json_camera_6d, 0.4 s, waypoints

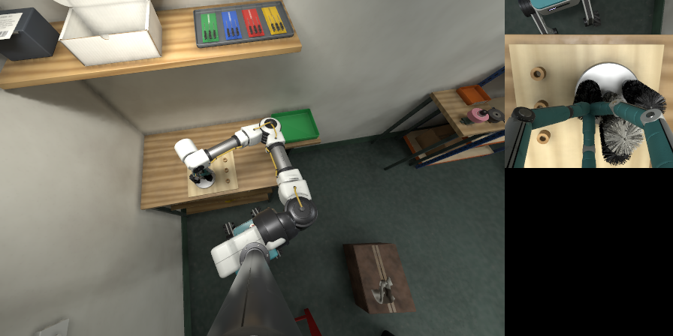R -267 31 961, 0 36 93, -94 -31 12, 0, tips 0 -4 200, 4 4 200, -6 4 199. Base. Camera 1866, 0 -36 -93
{"arm": {"position": [-0.267, 0.031, 0.961], "rotation": [-0.334, 0.882, -0.333, -0.942, -0.311, 0.123], "gripper": 0.000, "thumb": [0.000, -0.004, 0.200], "index": [0.004, 0.004, 0.200], "middle": [-0.006, 0.004, 0.199]}, "base": [0.000, 0.000, 0.000]}

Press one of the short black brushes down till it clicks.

{"arm": {"position": [-0.265, 0.039, 0.981], "rotation": [-0.335, 0.882, -0.333, -0.942, -0.311, 0.124], "gripper": 0.007, "thumb": [0.000, 0.008, 0.195], "index": [-0.011, -0.007, 0.193], "middle": [0.008, -0.005, 0.193]}, "base": [0.000, 0.000, 0.000]}
